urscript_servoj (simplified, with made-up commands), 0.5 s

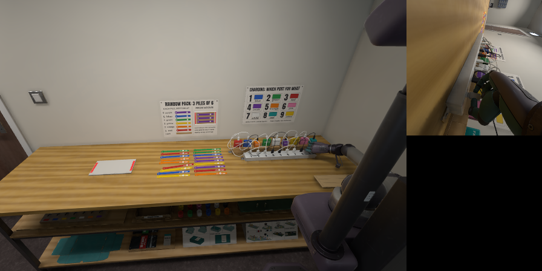R joints 63 111 94 52 145 -57 24, 706 -205 48, 86 15 -49, -11 99 12, 5, tips 15 33 107, 18 60 110, 6 45 63, -10 43 56, -22 42 51. Torso joints 722. Base. Camera -380 531 823, 85 0 -52, 0 -100 0
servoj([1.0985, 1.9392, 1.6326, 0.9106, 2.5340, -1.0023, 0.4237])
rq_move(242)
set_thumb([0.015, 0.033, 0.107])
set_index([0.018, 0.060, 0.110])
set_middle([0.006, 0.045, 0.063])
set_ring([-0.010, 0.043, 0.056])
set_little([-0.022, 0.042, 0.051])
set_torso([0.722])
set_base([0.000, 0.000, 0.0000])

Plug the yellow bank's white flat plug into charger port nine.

servoj([1.0746, 1.9542, 1.6092, 0.8460, 2.6102, -1.0324, 0.3768])
rq_move(255)
set_thumb([0.020, 0.052, 0.096])
set_index([0.023, 0.039, 0.096])
set_ring([-0.011, 0.043, 0.055])
set_little([-0.021, 0.041, 0.051])
set_torso([0.721])
set_base([0.000, 0.000, -0.0001])
